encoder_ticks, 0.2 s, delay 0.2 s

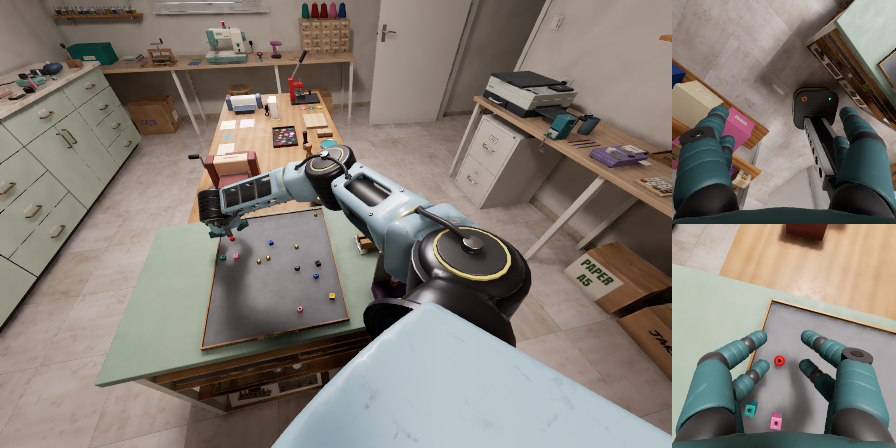R joints 81 33 -106 65 -125 54 -13, 681 -295 67, 51 -26 -82, -44 -90 0, 34, tips 19 -25 131, 19 25 131, -19 25 131, -19 -25 131. L joints 123 71 -96 109 -71 110 -49, 403 320 358, 0 0 -100, 0 -100 0, 112, tips 19 66 131, 19 -66 131, -19 -66 131, -19 66 131. Torso joints 738. Base. Head -54 46. Camera 102 -64 620, 40 -57 -72, -81 -58 0
2975,2427,839,2783,630,2663,1898,34,19,-25,131,19,25,131,-19,25,131,-19,-25,131,3447,2854,957,3293,1242,3299,1496,112,19,66,131,19,-66,131,-19,-66,131,-19,66,131,738,0,0,2048,1429,2570

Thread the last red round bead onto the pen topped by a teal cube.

2953,2393,837,2730,618,2635,1898,34,19,-24,131,19,25,131,-19,26,131,-19,-25,131,3447,2854,957,3293,1242,3299,1495,112,19,66,131,19,-66,131,-19,-66,131,-19,66,131,738,0,0,2048,1429,2570
